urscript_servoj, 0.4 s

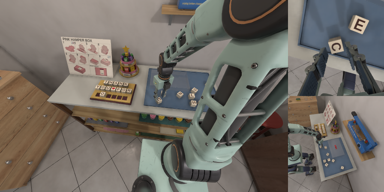R joints -4 14 11 126 -4 41 -16, 390 86 897, 0 0 -100, 55 -84 0, 43. Torso joints 304. Base. Camera -7 144 1431, 59 7 -81, 12 -99 0
servoj([-0.0640, 0.2382, 0.1861, 2.1994, -0.0647, 0.7118, -0.2853])
rq_move(175)
set_torso([0.304])
set_base([0.000, 0.000, 0.0000])

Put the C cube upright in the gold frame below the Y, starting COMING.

servoj([-0.0714, 0.2615, 0.1818, 2.2046, -0.0758, 0.6836, -0.2721])
